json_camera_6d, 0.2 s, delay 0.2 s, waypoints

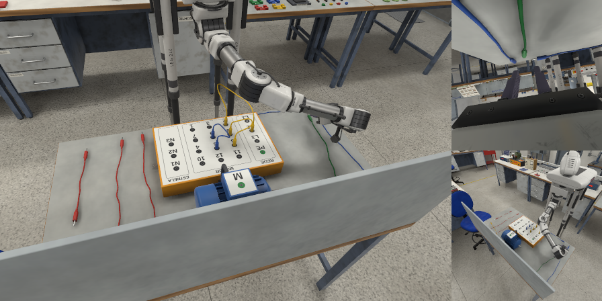R 373 -155 1094, -30 -24 93, -94 23 -24, 30. Base. Camera 746, 5 -67 -74
{"arm": {"position": [0.373, -0.155, 1.094], "rotation": [0.153, 0.945, 0.290, -0.943, 0.227, -0.244], "gripper": 0.030}, "base": [0.000, 0.000, 0.000]}

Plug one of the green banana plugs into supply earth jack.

{"arm": {"position": [0.375, -0.147, 1.109], "rotation": [0.153, 0.946, 0.287, -0.944, 0.226, -0.240], "gripper": 0.030}, "base": [0.000, 0.000, 0.000]}
